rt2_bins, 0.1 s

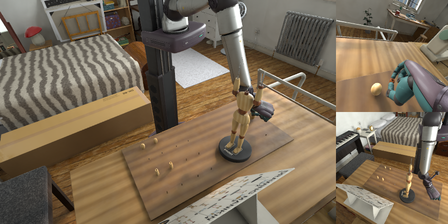R 578 2 55, -13 24 -96, 87 49 0, 4, tips 18 32 106, 18 59 108, 7 44 67, -9 41 60, -21 41 54. Base. Camera 763 -793 721, -55 53 -64, 74 67 -8

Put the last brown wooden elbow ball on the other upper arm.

0 127 124 146 128 128 126 250 128 128 128 128 128 128 128 128 128 127 129 127 128 128 128 128 128 128
